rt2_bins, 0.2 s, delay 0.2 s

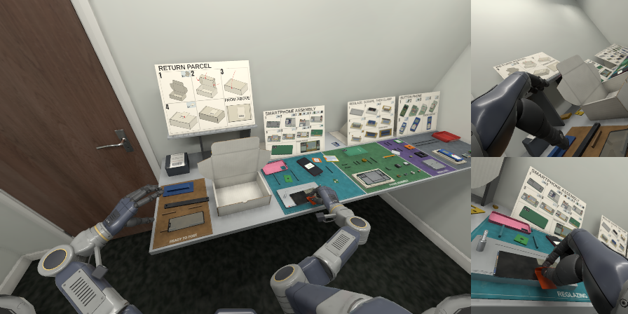R 572 -364 40, 57 17 -80, 82 -9 57, 0, tips 13 36 125, 18 44 122, 7 45 63, -10 43 56, -22 42 51. L 428 281 175, 64 -51 -57, -45 35 -82, 96, tips 15 12 123, 21 -106 124, 4 -106 125, -13 -107 122, -28 -104 102. Base. Head 0 40. Camera 117 0 663, 76 0 -64, 0 -100 0

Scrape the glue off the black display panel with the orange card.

0 143 131 128 128 128 128 254 128 128 128 128 128 128 128 128 128 128 128 128 128 128 128 128 128 128 128 128 128 0 128 128 128 128 128 128 128 128 128 128 128 128 128 128 128 128 128 128 128 128
